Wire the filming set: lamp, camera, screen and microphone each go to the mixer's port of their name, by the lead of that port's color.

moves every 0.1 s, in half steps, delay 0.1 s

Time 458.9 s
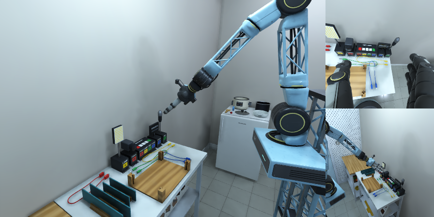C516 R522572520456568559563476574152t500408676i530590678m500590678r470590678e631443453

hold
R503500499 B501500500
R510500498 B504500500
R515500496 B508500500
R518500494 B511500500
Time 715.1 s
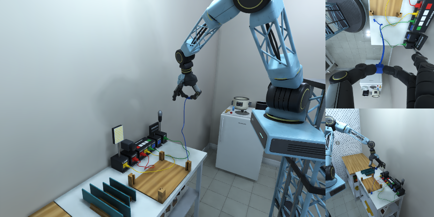C516 R544557524516594531415497553014t500480658i530594677m500517660r470594676e577443407

R500432504503478499500
R502434505503480499500
R500438504501482498500e544478495
R498444504501484498500
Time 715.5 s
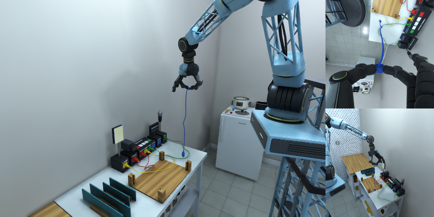C516 R544542525511593535408496539014t500480658i530594677m500517660r470594676e588436406

R499458502503488499500
R501474503503492499500
hold
hold
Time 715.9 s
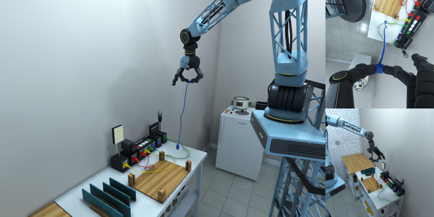C516 R544534526509593537405497531014t500480658i530594677m500517660r470594676e593434406

R498500499
hold
hold
hold
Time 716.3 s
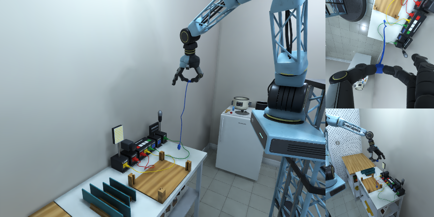C516 R543534526509592537405497532014t500480658i530594677m500517660r470594676e593434406

hold
hold
hold
hold
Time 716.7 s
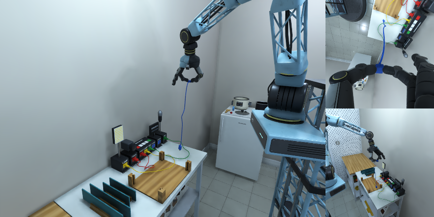C516 R543534526509592537405497532014t500480658i530594677m500517660r470594676e593434406

hold
hold
hold
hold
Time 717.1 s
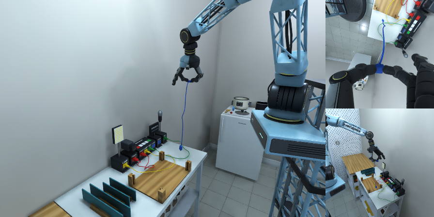C516 R543534526509592537405497532014t500480658i530594677m500517660r470594676e593434406

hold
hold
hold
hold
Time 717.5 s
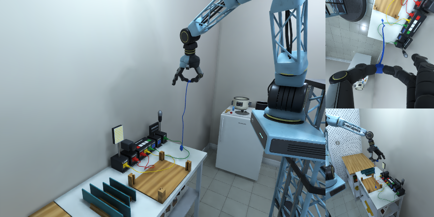C516 R543534526509592537405497532014t500480658i530594677m500517660r470594676e593434406

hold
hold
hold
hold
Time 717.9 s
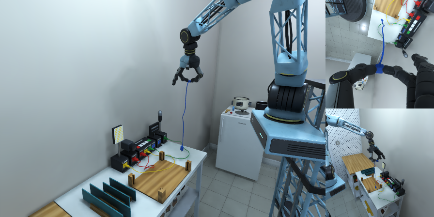C516 R543534526509592537405497532014t500480658i530594677m500517660r470594676e593434406

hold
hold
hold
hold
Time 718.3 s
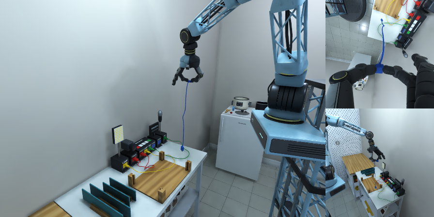C516 R543534526509592537405497532014t500480658i530594677m500517660r470594676e593434406

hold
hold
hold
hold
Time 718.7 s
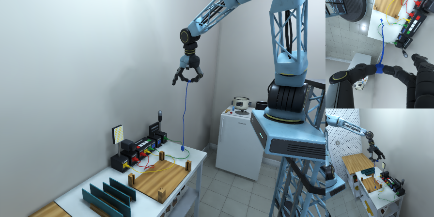C516 R543534526509592537405497532014t500480658i530594677m500517660r470594676e593434406

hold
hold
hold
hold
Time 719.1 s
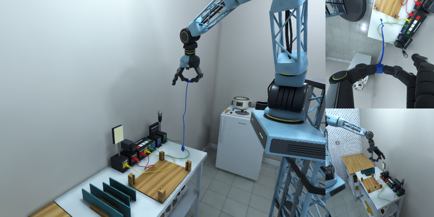C516 R543534526509592537405497532014t500480658i530594677m500517660r470594676e593434406

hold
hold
Ri500504498r500504499
Ri500518489r500516492
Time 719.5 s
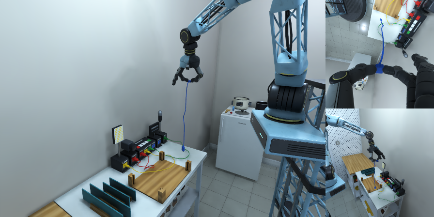C516 R543534526509592537405497532014t500480658i530595676m500517660r470595676e593434406

Ri500520488r500520488
Ri500520487r500520487
Ri500515489r500518487
Ri500512491r500512490
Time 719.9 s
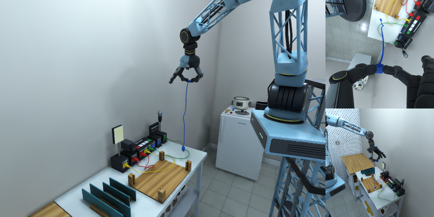C516 R543534526509592537405497532014t500480658i530618662m500517660r470619662e593434406

Ri500508493r500507494
hold
hold
R486504481
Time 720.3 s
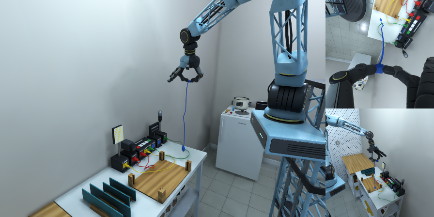C516 R543534526509592537405497532014t500480658i530622660m500517660r470626656e593434406

R472510460
R459512443
R453512436
R453514436e491522461
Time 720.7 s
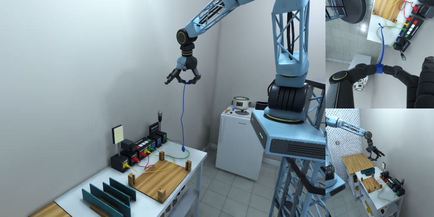C516 R536537515509592537405497532014t500480658i530621660m500517660r470626656e592437399

R453514436e492522462
R453514436e493522465
R453514436e494522467
R455514437e494522467
